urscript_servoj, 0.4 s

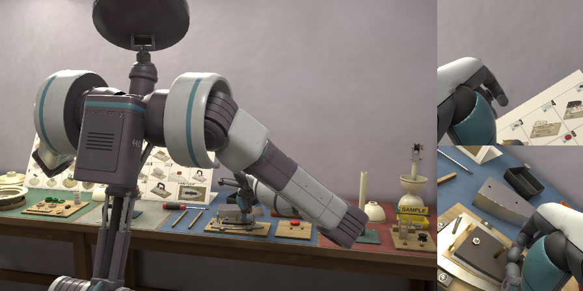R joints 52 43 -53 116 26 -73 46, 635 -116 37, -1 0 -100, 98 22 -1, 0, tips 24 47 134, 28 70 137, 9 54 85. L joints 68 44 -32 106 26 -76 40, 845 301 343, 36 4 -93, -93 -10 -36, 39, tips 22 -17 145, 22 -99 147, 9 -54 92. Torso joints 505. Base. Camera -988 -625 677, 92 35 -20, 35 -93 0
servoj([0.9130, 0.7475, -0.9326, 2.0324, 0.4551, -1.2734, 0.8088]) # right
rq_move(255) # right
set_thumb([0.024, 0.047, 0.134]) # right
set_index([0.028, 0.070, 0.137]) # right
set_middle([0.009, 0.054, 0.085]) # right
servoj([1.1851, 0.7613, -0.5644, 1.8458, 0.4518, -1.3313, 0.7005]) # left
rq_move(172) # left
set_thumb([0.022, -0.017, 0.145]) # left
set_index([0.022, -0.099, 0.147]) # left
set_middle([0.009, -0.054, 0.092]) # left
set_torso([0.505])
set_base([0.000, 0.000, 0.0000])

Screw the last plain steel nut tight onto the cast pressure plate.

servoj([0.8583, 0.6165, -0.8899, 2.0413, 0.2036, -1.6021, 1.1695]) # right
set_thumb([0.030, 0.076, 0.113]) # right
set_index([0.035, 0.040, 0.113]) # right
set_middle([0.009, 0.054, 0.081]) # right
servoj([1.1860, 0.7605, -0.5654, 1.8476, 0.4499, -1.3336, 0.7013]) # left
rq_move(171) # left
set_thumb([0.022, -0.018, 0.146]) # left
set_index([0.022, -0.098, 0.147]) # left
